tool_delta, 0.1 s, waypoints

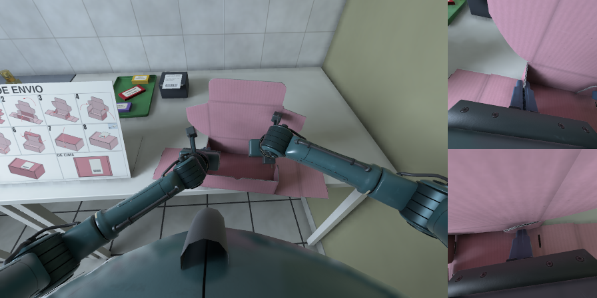R 130 529 441, 3 84 54, 100 -2 -2, 0. L -57 523 444, 11 58 81, 99 -1 -13, 2. Base. Head -4 49. Camera 1396, 0 76 65, 100 0 0

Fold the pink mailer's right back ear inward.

R504498505498499504501 L490498506501497499498 B500500500 E500499
